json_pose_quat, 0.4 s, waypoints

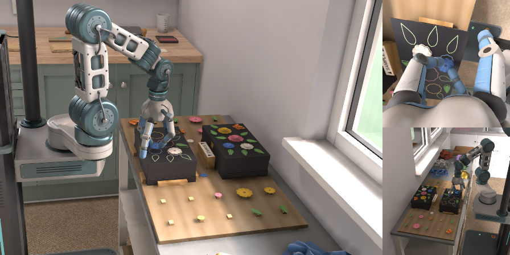R 339 -53 132, 0 0 -100, -81 58 0, 20, tips 0 -20 157, 97 0 156, 0 19 156, -100 0 155. Base. Camera 45 -1431 837, 26 87 -42, 96 -26 7
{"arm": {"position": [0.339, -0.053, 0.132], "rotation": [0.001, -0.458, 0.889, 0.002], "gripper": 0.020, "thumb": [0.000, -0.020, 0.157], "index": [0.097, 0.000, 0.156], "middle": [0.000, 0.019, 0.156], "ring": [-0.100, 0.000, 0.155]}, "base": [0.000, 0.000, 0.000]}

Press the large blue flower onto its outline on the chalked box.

{"arm": {"position": [0.337, -0.053, 0.116], "gripper": 0.005, "thumb": [0.000, -0.015, 0.155], "middle": [0.000, 0.012, 0.153]}, "base": [0.000, 0.000, 0.001]}
